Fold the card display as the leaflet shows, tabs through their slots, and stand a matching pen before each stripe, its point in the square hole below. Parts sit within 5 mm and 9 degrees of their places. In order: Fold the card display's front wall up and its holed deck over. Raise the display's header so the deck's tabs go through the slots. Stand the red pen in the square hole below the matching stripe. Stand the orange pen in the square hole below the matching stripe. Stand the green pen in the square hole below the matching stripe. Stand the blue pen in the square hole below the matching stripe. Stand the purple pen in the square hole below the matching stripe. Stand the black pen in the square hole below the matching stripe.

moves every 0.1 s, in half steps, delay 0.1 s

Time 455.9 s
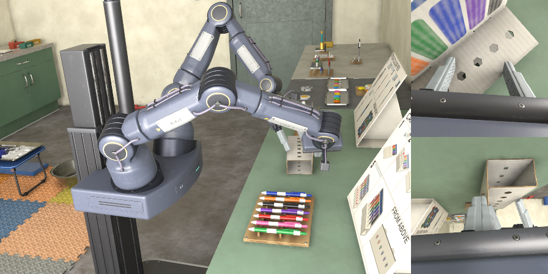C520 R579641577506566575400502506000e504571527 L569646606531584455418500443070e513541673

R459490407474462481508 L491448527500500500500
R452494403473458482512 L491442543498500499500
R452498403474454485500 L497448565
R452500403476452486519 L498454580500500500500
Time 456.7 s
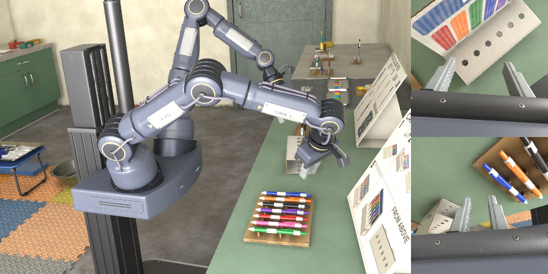C520 R560640535484589543421515440024e496562519 L567626632531584456418500443070e487533682

R453510410481448496500 L501454586
R453512413482448499500e491500483 L500454588
R456516424486452501500 L498456587
R463520432487454502500 L499456585502498501500
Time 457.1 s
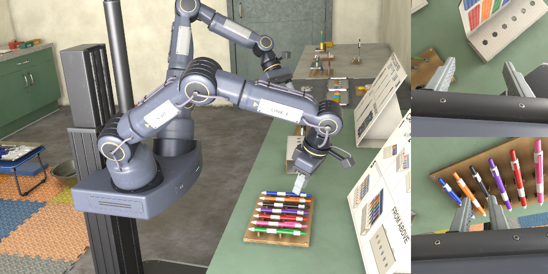C520 R552642518474593526445508417024e494562516 L568618649531584456418500443070e482530680

R474522453489464503500 L499462573
R483520469492474502500 L498470559
R490512485 L499482534
hold
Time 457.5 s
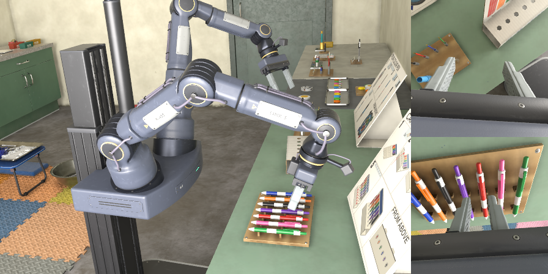C520 R546647507467594510471500404024e493562515 L568609666531585456418500442070e479529678

R498500499500500500500
L498500499
R499502502
R499518502
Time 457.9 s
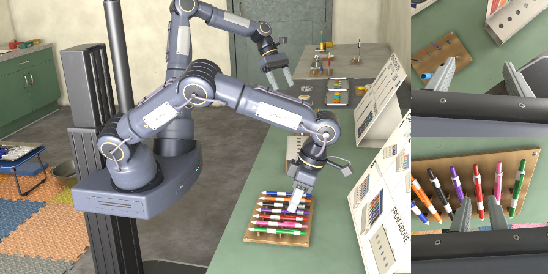C520 R546647507467594510472500404024e494562515 L568609666530585456418500442070e479529678

R499536502
R497544501500498500500
R497540501500498500483
R497524501
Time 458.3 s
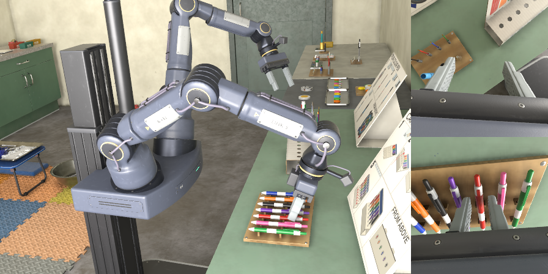C520 R546656507467594510473500404024e496566514 L568609666530585456418500442070e479529678

hold
hold
hold
hold
R500494500498500499497
